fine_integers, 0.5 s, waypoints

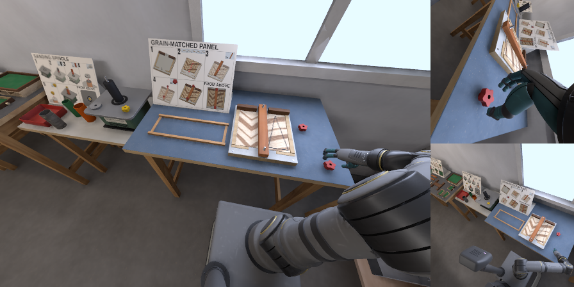R 350 -213 909, 34 -19 -92, 48 88 0, 48, tips 13 9 105, 20 69 105, 5 69 105. Base. Camera 12 172 1371, 59 11 -80, 18 -98 0
34993,-21254,90943,6849,26618,-1385,4804,1282,876,10453,1999,6938,10528,502,6942,10502,0,0,0

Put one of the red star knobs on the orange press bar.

34868,-21136,88281,6958,26590,-1399,3837,1284,1396,10453,1999,6420,10529,502,6442,10502,1,4,0
